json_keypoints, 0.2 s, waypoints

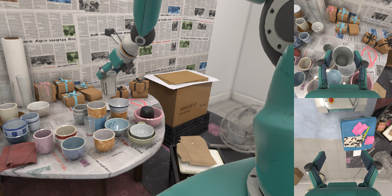R 439 10 666, 0 0 -100, 0 100 0, 96. L 167 816 593, -13 73 -67, 97 22 5, 61. Camera -156 153 803, 56 73 -38, 80 -59 5
{"right": {"points": [439.0, 9.6, 785.9, 438.8, -48.3, 665.9, 438.8, 67.7, 665.9]}, "left": {"points": [182.4, 728.6, 674.2, 206.3, 824.7, 595.3, 127.4, 807.1, 591.4]}}

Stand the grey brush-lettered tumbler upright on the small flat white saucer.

{"right": {"points": [438.8, 9.5, 785.9, 438.7, -48.4, 665.9, 438.7, 67.5, 666.0]}, "left": {"points": [202.9, 772.9, 673.8, 221.7, 868.7, 595.5, 152.1, 854.5, 593.7]}}
